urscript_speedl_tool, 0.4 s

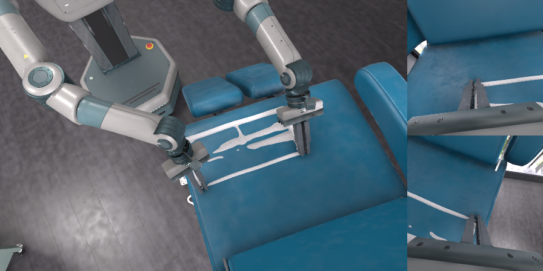R -54 802 120, 26 88 -40, -84 1 -54, 8. L 284 798 239, 22 71 -67, -95 -1 -32, 9. Camera 1472, -6 93 35, 100 6 0

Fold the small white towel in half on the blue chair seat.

speedl(in_tool([0.002, -0.013, 0.001, 0.00, -0.02, 0.00]), a=5) # right
rq_move(250) # right
speedl(in_tool([0.000, 0.012, 0.000, 0.00, 0.02, 0.00]), a=5) # left
rq_move(247) # left
